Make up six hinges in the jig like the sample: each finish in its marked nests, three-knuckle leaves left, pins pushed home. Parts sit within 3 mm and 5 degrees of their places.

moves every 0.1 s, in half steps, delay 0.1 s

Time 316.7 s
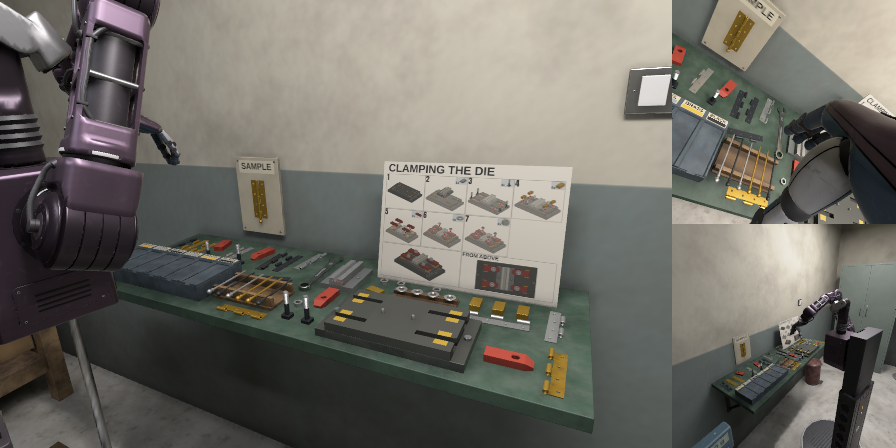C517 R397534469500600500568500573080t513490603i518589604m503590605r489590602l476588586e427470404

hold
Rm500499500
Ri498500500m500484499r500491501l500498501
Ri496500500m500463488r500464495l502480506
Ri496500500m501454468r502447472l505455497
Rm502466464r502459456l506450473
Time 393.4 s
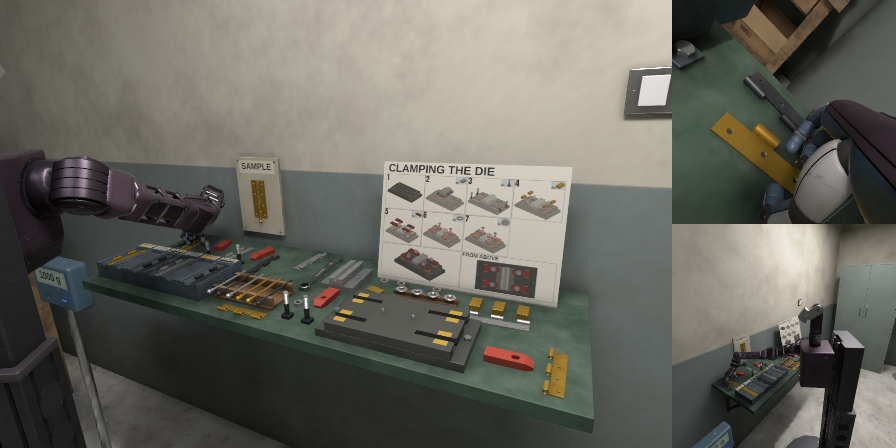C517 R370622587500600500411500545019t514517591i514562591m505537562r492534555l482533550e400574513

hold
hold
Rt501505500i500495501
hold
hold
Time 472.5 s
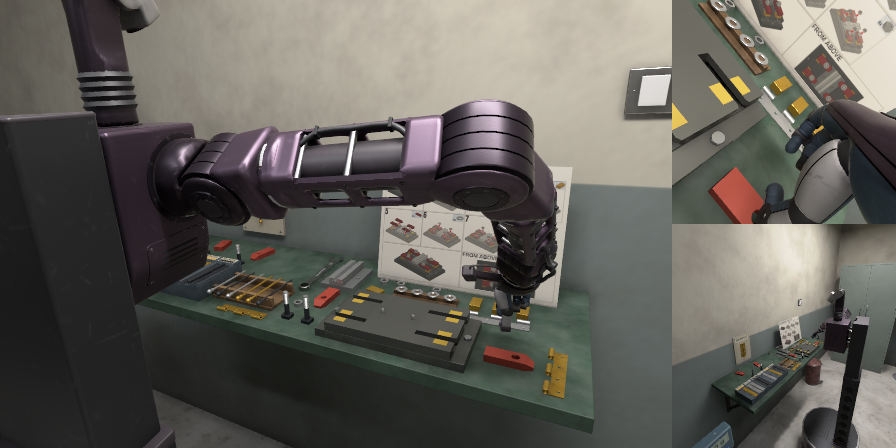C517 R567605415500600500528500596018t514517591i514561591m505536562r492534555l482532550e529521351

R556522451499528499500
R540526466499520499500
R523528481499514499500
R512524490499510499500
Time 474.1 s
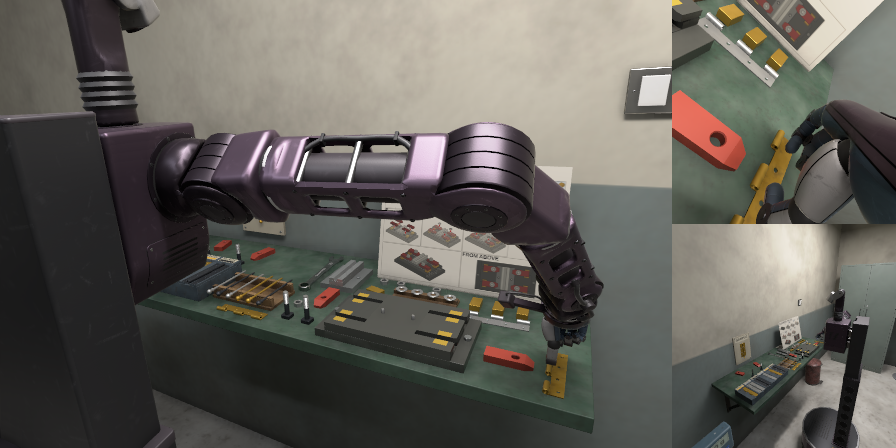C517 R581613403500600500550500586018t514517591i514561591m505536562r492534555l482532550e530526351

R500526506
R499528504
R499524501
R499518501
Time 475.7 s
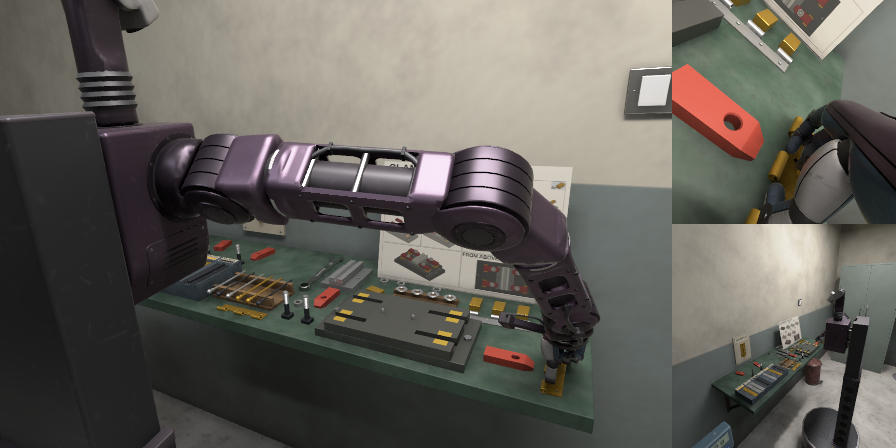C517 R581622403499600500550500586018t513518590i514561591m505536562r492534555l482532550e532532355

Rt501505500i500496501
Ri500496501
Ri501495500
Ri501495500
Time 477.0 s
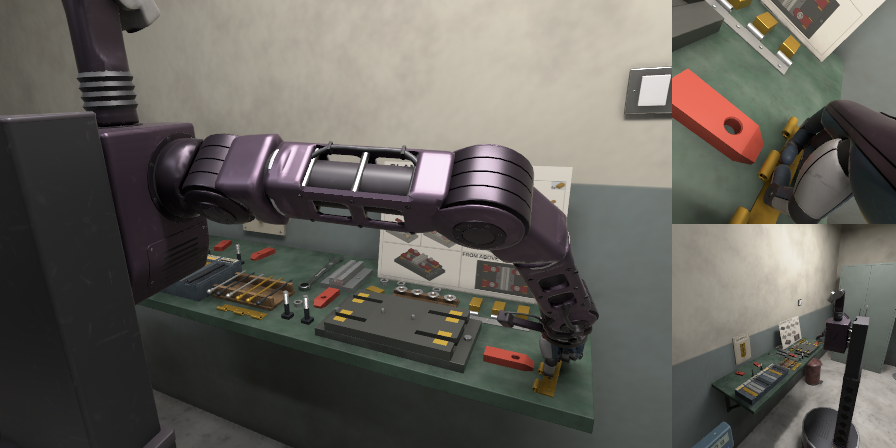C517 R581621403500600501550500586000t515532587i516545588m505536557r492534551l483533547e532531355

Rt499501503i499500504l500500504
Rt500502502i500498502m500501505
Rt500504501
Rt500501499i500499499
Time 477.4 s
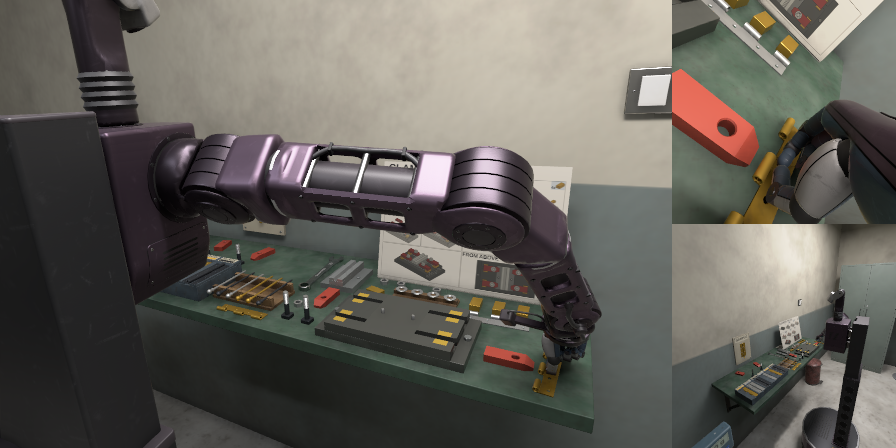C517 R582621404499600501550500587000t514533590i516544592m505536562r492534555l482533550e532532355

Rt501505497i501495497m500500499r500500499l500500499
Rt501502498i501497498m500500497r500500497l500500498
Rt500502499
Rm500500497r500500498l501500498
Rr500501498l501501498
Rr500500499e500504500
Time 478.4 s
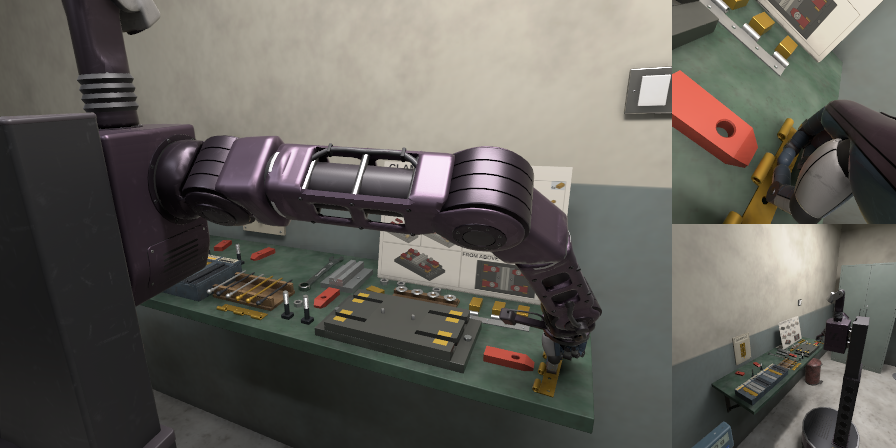C517 R582620404500600501550500586000t514531590i516547592m505536559r492534552l482534547e532532355

R494484500494502492500t499491500m500500503r500500502
R493484502491504486500i499503500l500500501
R492488503489504485500t500498500
R488494508491504486500r500499501
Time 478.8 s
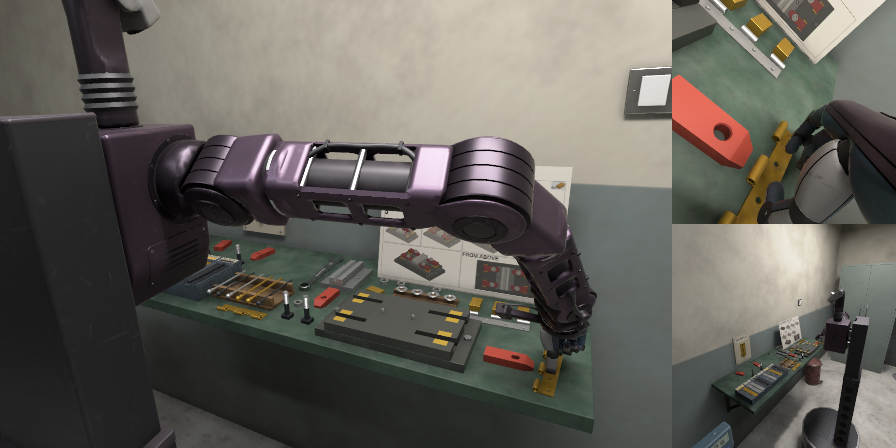C517 R582618403504600497551500586018t513518591i514561592m505536562r492534555l482534549e531529353

R486498506494504489500l500499501e501490499
R483504506492504488500
R486506506491504483500
R487512505489504482500
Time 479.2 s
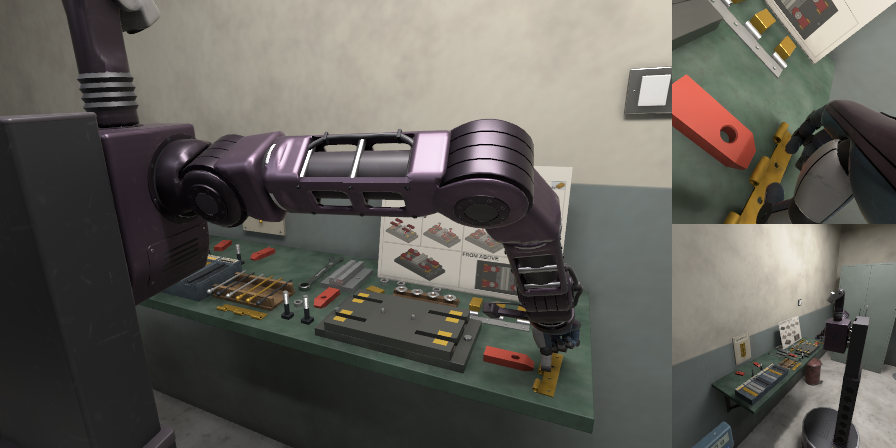C517 R580617404511599492553501585018t514518591i514561592m505536563r492534556l482533550e531526353

R492512506494504486500
R497514503497502492500
R499514501
R500514500
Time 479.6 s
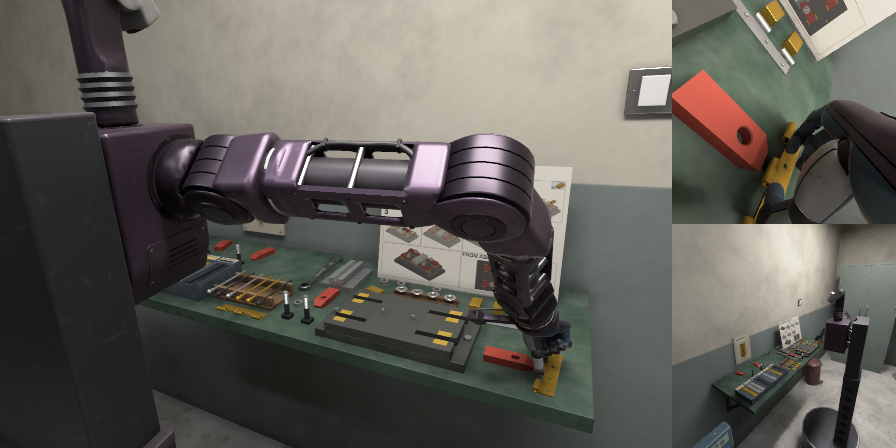C517 R579619404520597487555500584018t514518591i514561592m505536563r492534556l482533550e531529352

R497510500
R497508500
R497504500
hold
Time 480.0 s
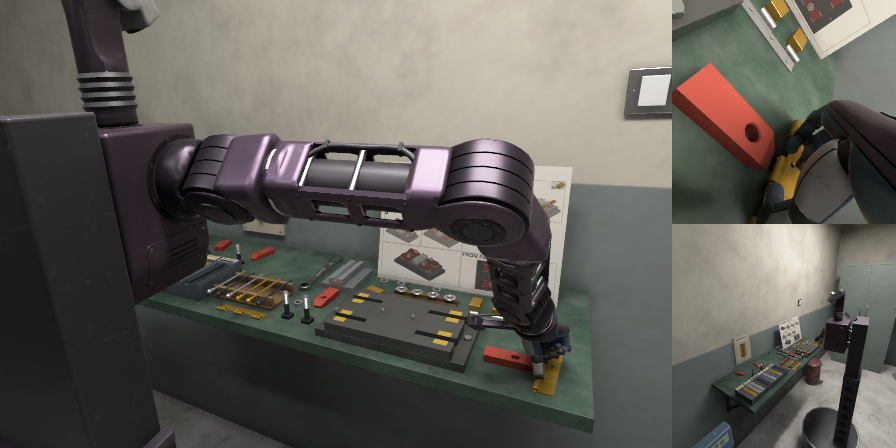C517 R579621404521597487555499584018t514518591i514561592m505536563r492534556l482533550e531530353

hold
R499504499497500506500
R497504500498502511500
R497504500496502516500
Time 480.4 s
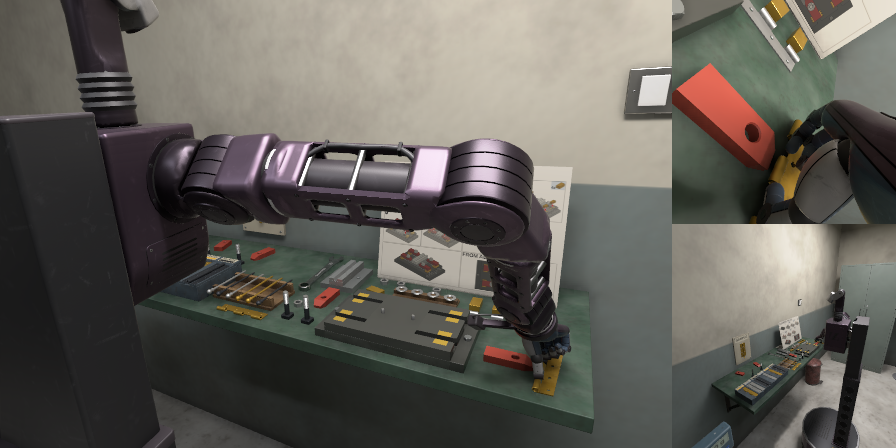C517 R579621404519597487555501584019t514518591i514562591m505536563r492534556l482533550e531530353

R499504501496500516500
hold
hold
hold
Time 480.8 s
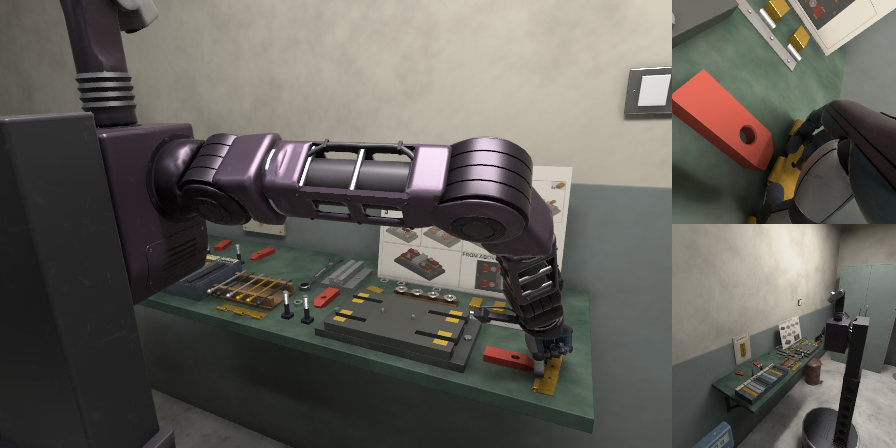C517 R579621404511598486555505583018t514518591i514561591m505536563r492534556l482533550e531530354

hold
R494504497507500501500
R494504495514500502500
R494504495513500504500
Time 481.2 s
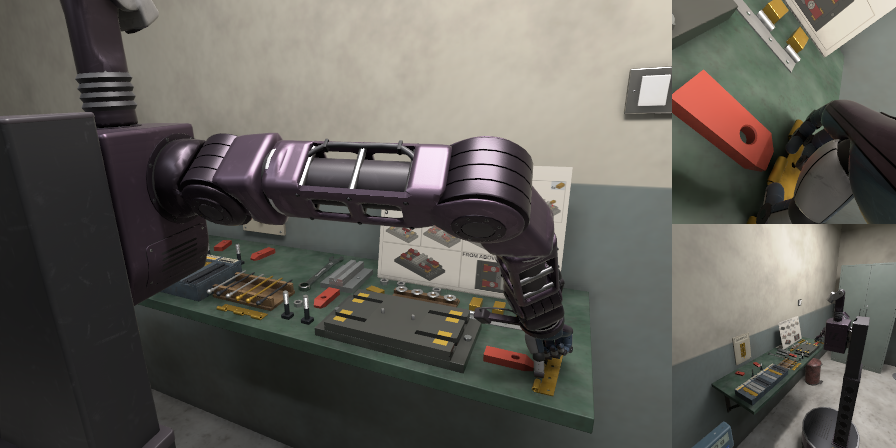C517 R579621404511599489555503584018t514518591i514561591m505536563r492534556l482533550e531529354

R494504497
R494504500
hold
hold
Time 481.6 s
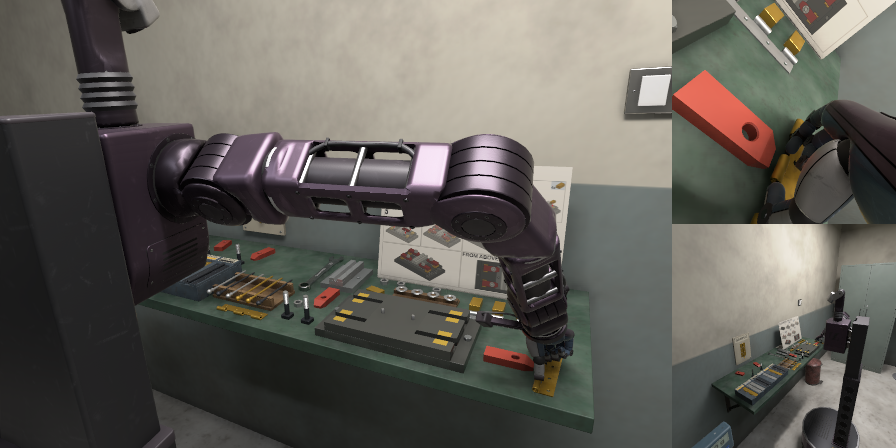C517 R578621404510599493555500584018t513518590i514561592m505536563r492534556l482533550e531529353

Rt501499500
hold
R499500499
R499494499t502499501
R499486499
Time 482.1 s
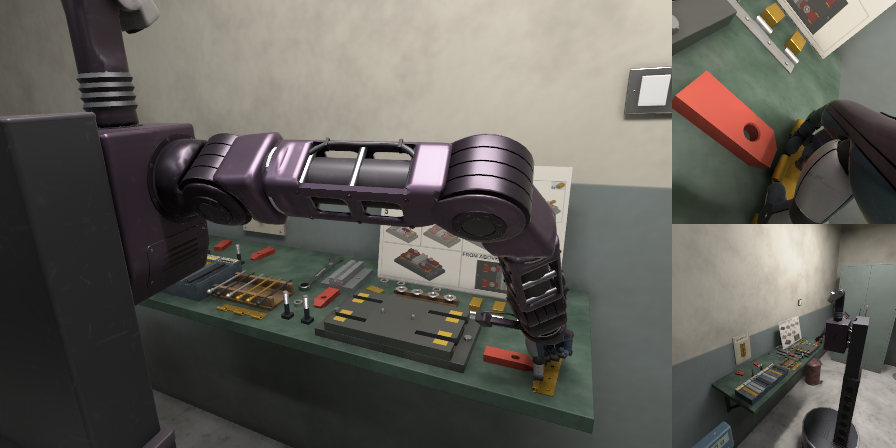C517 R578621404509599493555501584018t513518590i514561592m505536563r492534556l482533550e531529353

R497478497
R488478489t499500500
R481486480501502499500
R478494471
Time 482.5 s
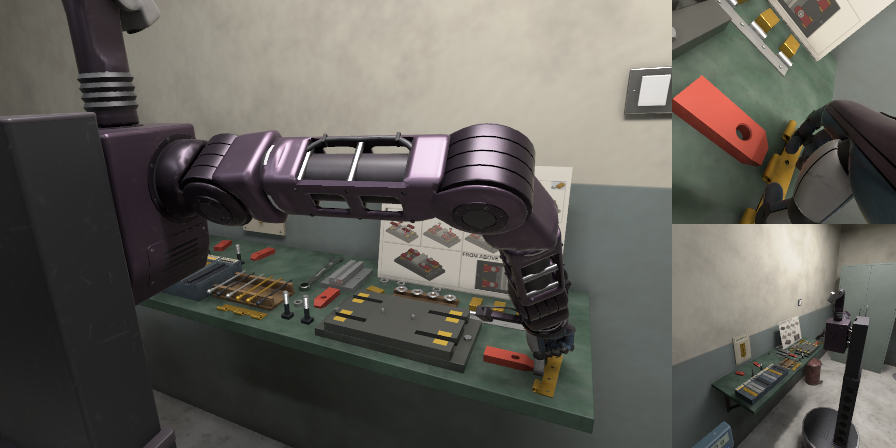C517 R577618402510599493555500584019t514517591i514561592m505536563r492534556l482533550e530526352

R477498468
R476500467499500499500
R476502470
R479508475
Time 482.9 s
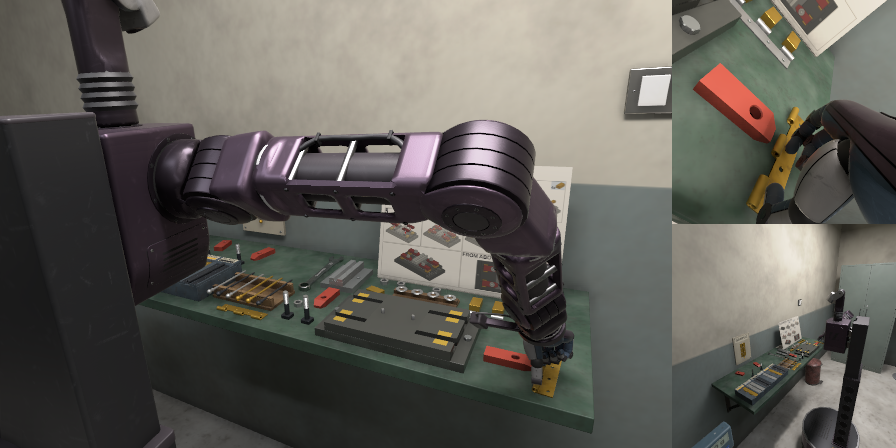C517 R573617396511599493556500583018t514517591i514561592m505536563r492534556l482533550e527525346

R485516484
R491522492
R496520499
R499516501
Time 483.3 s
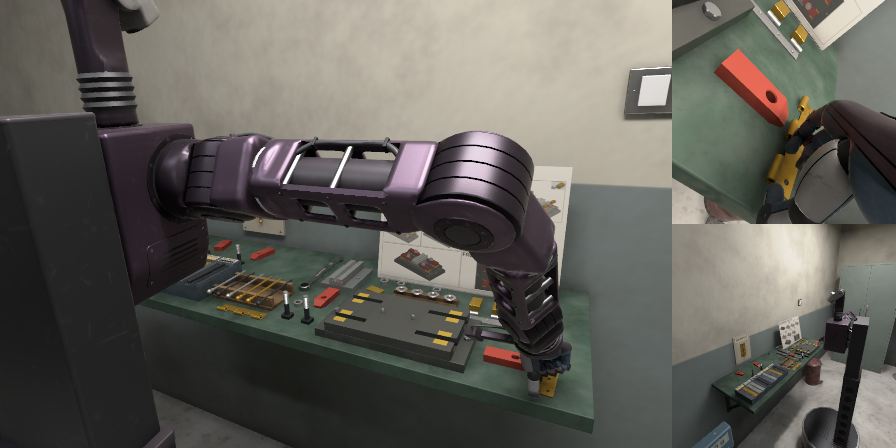C517 R571620393511599493556500583018t514517591i514561592m505536563r492534556l482533550e525527342

R499510501
R497506500
hold
hold
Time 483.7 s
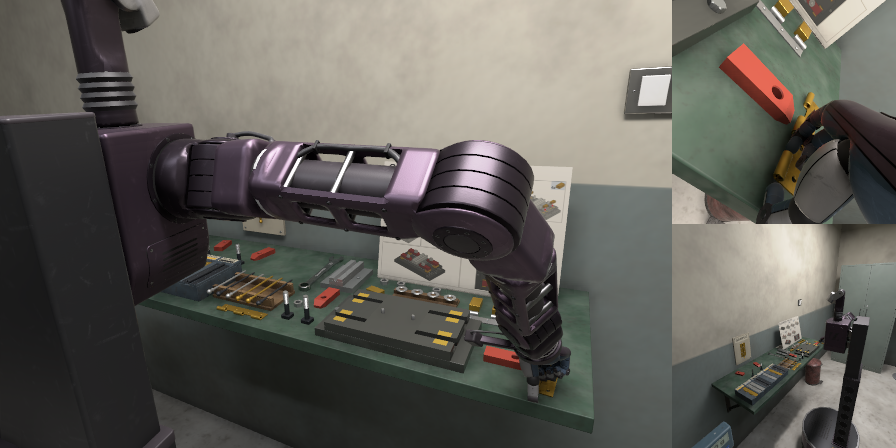C517 R571622393511599493556499583018t514517591i514561591m505536563r492534556l482533550e525529342

hold
Rt501505500i501495501
hold
hold
Rt500502500i500495500
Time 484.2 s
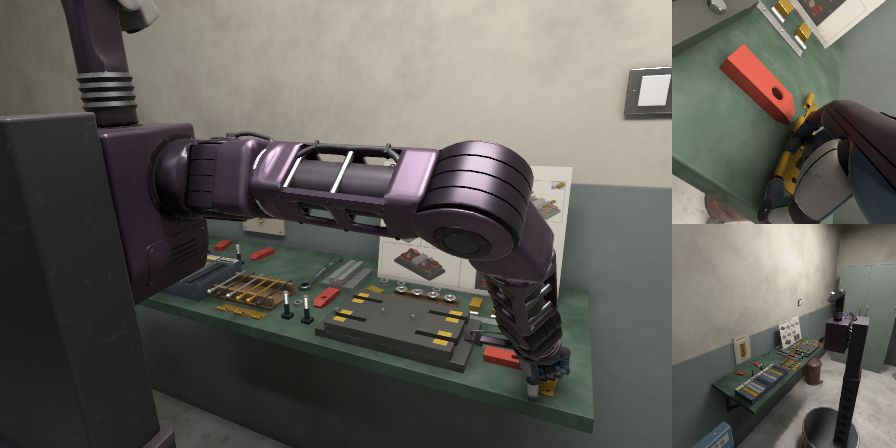C517 R571622393511599493556499583013t514521591i514558592m505536563r492534556l482533550e525529342

Ri500495500
Rt500499500i500499500
Rt500502498i501497498m500500499r500500499l500500499
Rt500506497i501493497m500500497r500500497l501500498
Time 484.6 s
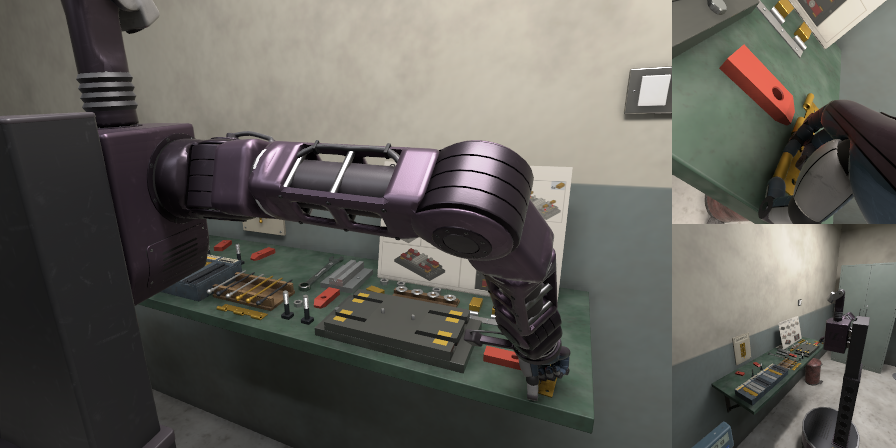C517 R571622393511599493556499583011t514522591i514556591m505536563r492534556l482533550e525529342

Rt501509496i502490496
Rm500500497r500500497l501500498
Rt501511496i502489496m500500497l500500498
R499498501r500500498l500500498
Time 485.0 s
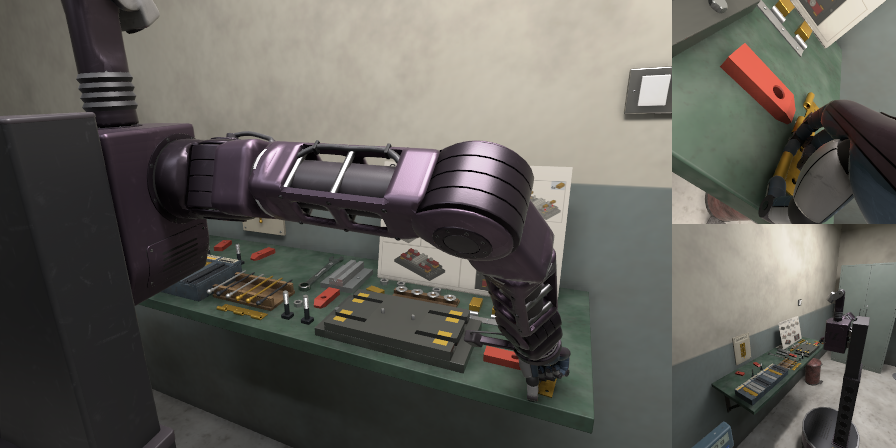C517 R571622393511599493556500583011t515523590i515555591m505537559r492533553l483533547e525529342

R501496501m500500497r500500498l500500498
R503498503
R507498504t500507497i500493497m500500497r500500498l500501498
R512500505t500504499i500495499r500500498
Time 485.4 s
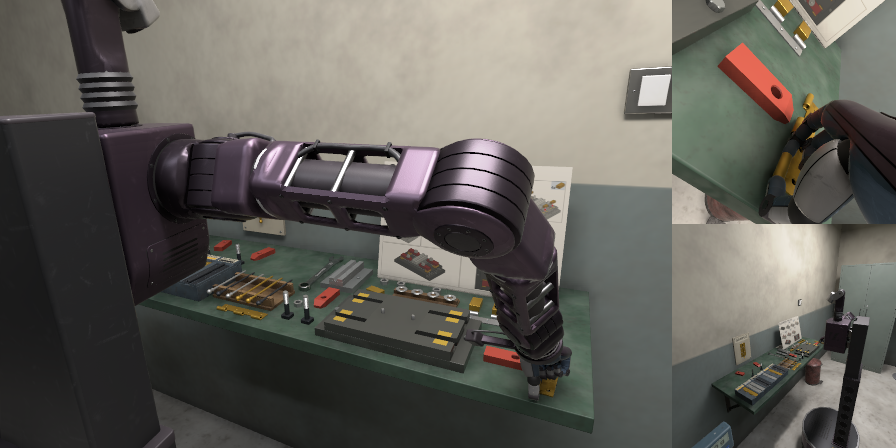C517 R572622393511599493556500583010t515523590i515555591m505537556r492533550l482533545e525528343

R517498505500496500500m500501498
R523498505500492500500r499501499l500501499
R527498506500490500500t500504498m500501499
R526500507500490500500
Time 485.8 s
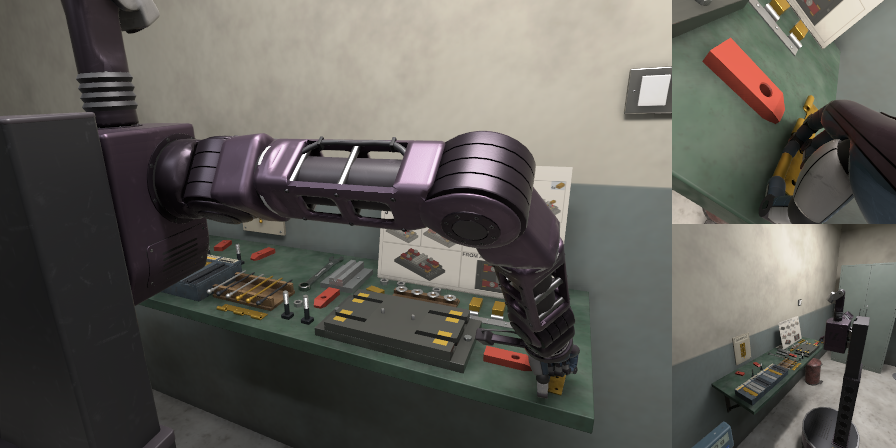C517 R576622393511599494553500585011t515523591i514555592m505538553r492534548l482534544e528527346

R519500506500492500500t500506497i501494497r500501499l500501499
R513500504500494500500t500504498i501495498
R509500502r500501499
R504504501499498499500r500501499
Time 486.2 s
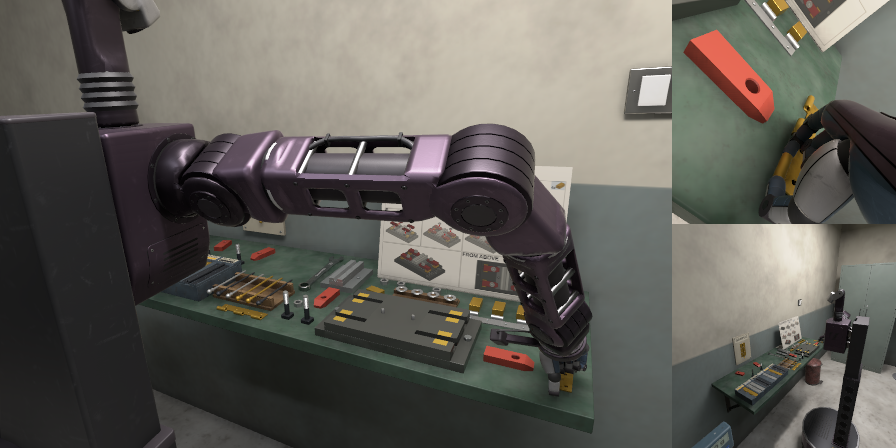C517 R580622395511599495548499588011t515523591i515555592m505538553r492535547l482535543e530526352

hold
R499502501
R499502501500500500500t500505498i501494498r500501500
Ri501495498
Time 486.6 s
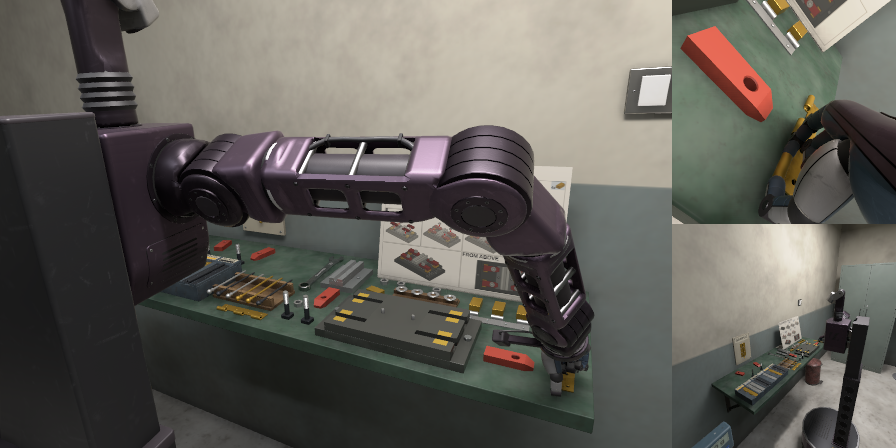C517 R580622395512599494548499588011t515523591i515555592m505538553r492536547l482535542e531527353

Rt500506497i501494497
Rt500505498i501495498
Rt500502500i500498500
Rt500499500i500501500
Rt499496500i499503500
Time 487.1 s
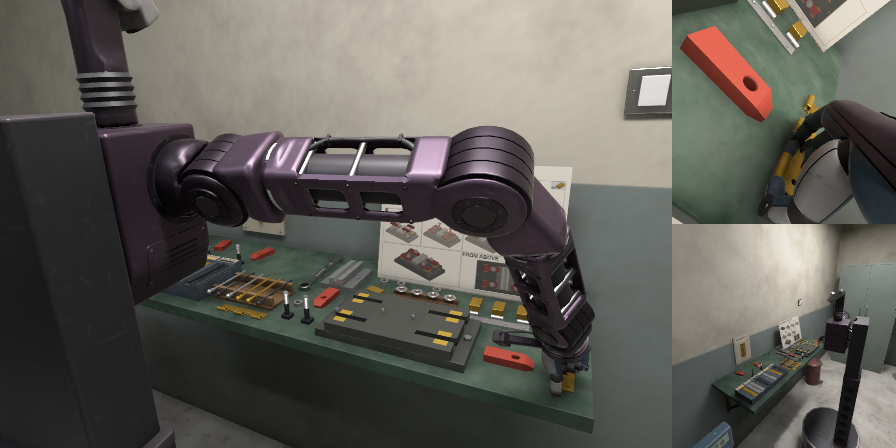C517 R580622395512599495548499588011t515522591i515555591m505538553r492536547l482535542e531527353

Ri499504500
hold
Rt500499500
R499496501i500502501
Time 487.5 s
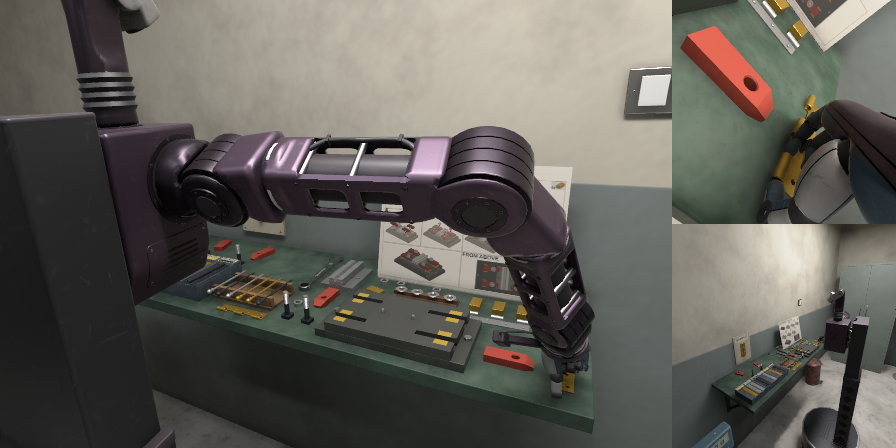C517 R580622395511599494548499588016t514519590i514557591m505538553r492536547l482535542e531527353

R499492501
R499484501
R499478501500506500500m500500501r500499501l500500501
R497472500501522501500t500501500m500499504r500498503l500499503
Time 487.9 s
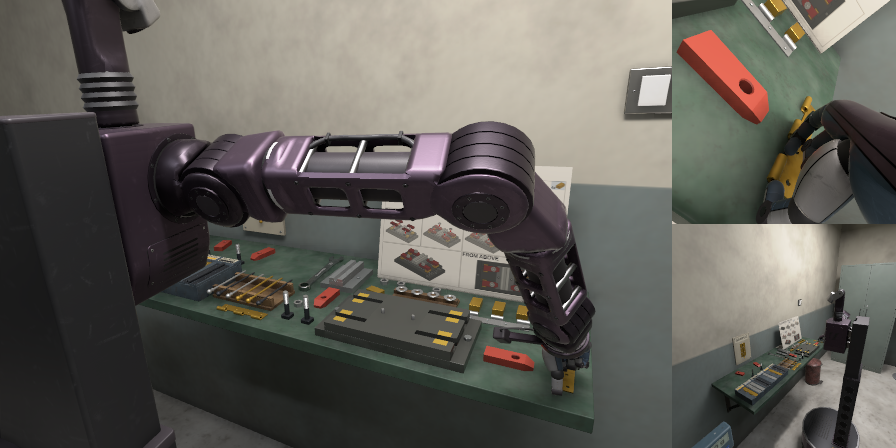C517 R580620395511599494548499588017t514519590i514559592m505538553r492536547l482535543e531526353

R499466501502540504500m500500505r500497504
R500464506503556506500m500500505r500499505l500499503
R502466507503562506500m500500505
R502468510504564504500m500499504r500500502l501498503
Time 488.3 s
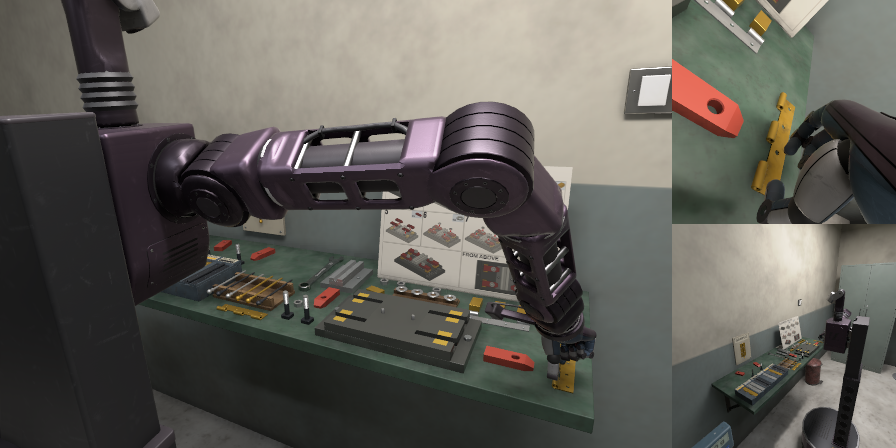C517 R581614395507600493570500571016t514520590i514559592m505537559r492534552l481534546e529521351

R505468510506564503500r500500502
R506470514506564503500l501499502
R508472518506564503500r500500502
R508478521506564503500l500500501
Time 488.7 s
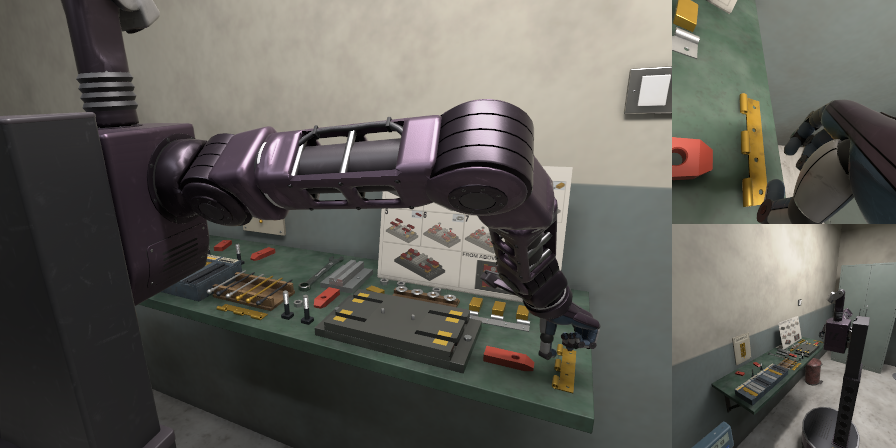C517 R582608397502600495593500536015t514520590i514559592m505536562r492534554l482532549e528520349

R511482524507562501500
R512488525506556500500
R511494524504546498500
R505498518501528499500
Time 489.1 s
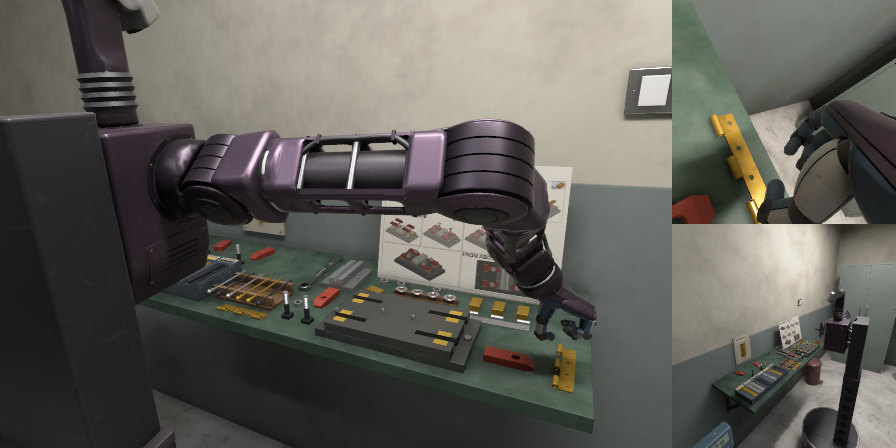C517 R584605402500600499600500497015t514520590i514559592m505536562r492534556l482532550e530525352

R500498508500512500500
hold
hold
hold
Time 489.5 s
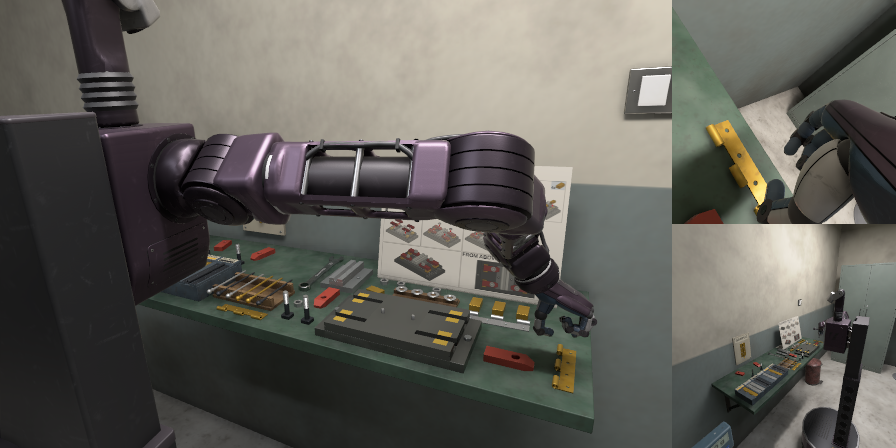C517 R584605403500600500599500488015t514520590i514559592m505536562r492534556l482532550e531527354

R499500501
Re502498504
R499502501e503492506
Re505486510
Re505484513
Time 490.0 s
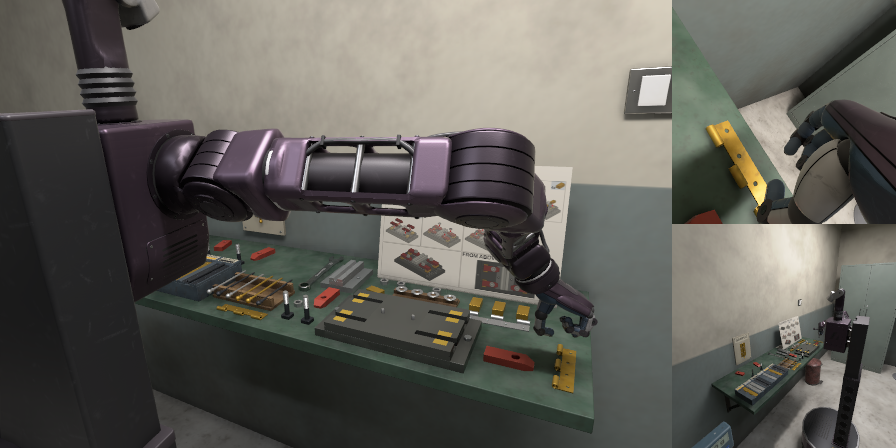C517 R585605403500600500599500488015t514520590i514559592m505536562r492534556l482532550e532527355

Re505480513
Re506480514
Re505480515
Re503482514
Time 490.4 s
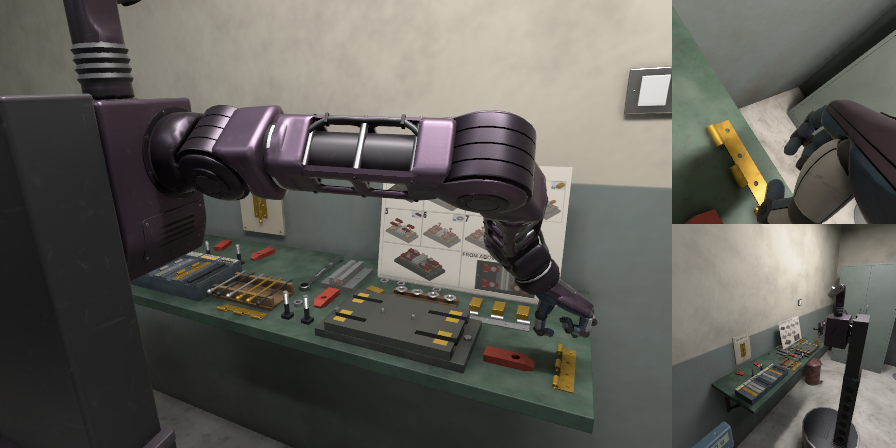C517 R585605403500600500599500488015t514520590i514559592m505536562r492534556l482532550e533523357

R497498500e502484513
R497498500e503486511
Re502488507
hold
